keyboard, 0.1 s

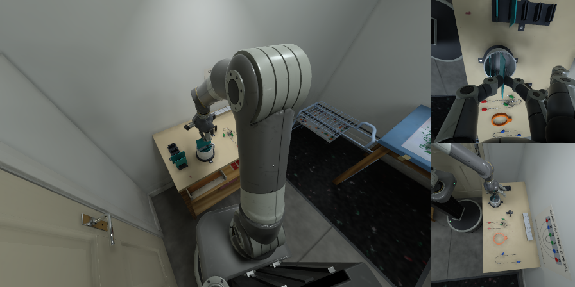R -68 605 548, -6 99 10, -51 -12 85, 0, tips 0 -10 175, 30 106 172, 0 9 177, -30 94 176. Camera 777, 0 77 64, 100 0 0

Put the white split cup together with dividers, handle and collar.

> f2
